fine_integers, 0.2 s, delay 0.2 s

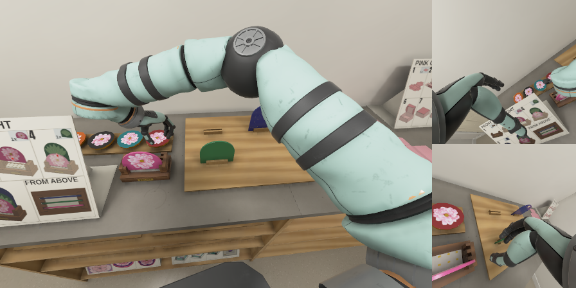R 509 11 174, -1 1 -100, 40 -92 -1, 33, tips 13 17 105, 18 62 105, 3 62 105. L 448 227 495, 0 0 -100, -100 0 0, 81, tips 13 10 103, 18 -89 104, 3 -90 105. Base. Head -18 42. Camera 121 -24 542, 64 -23 -74, -31 -95 3
50942,1062,17401,-30688,-6418,70,3304,1291,1659,10474,1808,6200,10487,320,6247,10530,44795,22717,49510,22228,-22197,-1,8060,1272,1033,10331,1783,-8904,10426,341,-8954,10525,0,0,0,-3171,7373

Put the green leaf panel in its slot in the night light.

50516,-2919,16767,-31372,1166,103,3322,1308,1659,10433,1807,6183,10485,314,6258,10525,44791,22722,49515,22224,-22192,-5,8060,1272,1033,10331,1783,-8904,10426,341,-8954,10525,4,6,4,-3159,7355
